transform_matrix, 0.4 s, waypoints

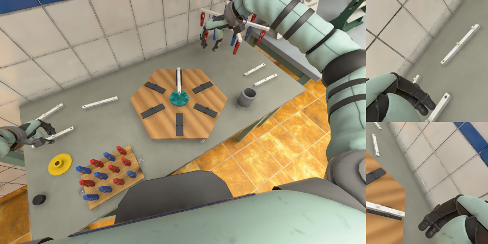R 585 -212 244, 0 0 -100, 69 73 0, 25, tips 12 21 104, 18 59 106, 3 59 105. L 385 392 107, -1 -1 -100, -98 -19 1, 22, tips 13 -23 104, 18 -56 105, 4 -59 105. Base. Camera 106 -13 587, 47 -11 -88, -19 -98 2
right matrix: -0.726 0.687 0.001 0.585 0.687 0.726 0.002 -0.212 0.000 0.002 -1.000 0.244; gripper: 0.025; thumb: 0.012 0.021 0.104; index: 0.018 0.059 0.106; middle: 0.003 0.059 0.105
left matrix: 0.187 -0.982 -0.006 0.385 -0.982 -0.187 -0.008 0.392 0.007 0.008 -1.000 0.107; gripper: 0.022; thumb: 0.013 -0.023 0.104; index: 0.018 -0.056 0.105; middle: 0.004 -0.059 0.105
base: 0.000 0.000 0.000

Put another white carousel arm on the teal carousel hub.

right matrix: -0.575 0.818 0.001 0.585 0.818 0.575 0.004 -0.258 0.003 0.003 -1.000 0.290; thumb: 0.012 0.020 0.104
left matrix: 0.369 -0.929 -0.005 0.441 -0.929 -0.369 0.001 0.467 -0.003 0.004 -1.000 0.044; gripper: 0.026; thumb: 0.012 -0.020 0.105; index: 0.018 -0.058 0.106; middle: 0.004 -0.058 0.105
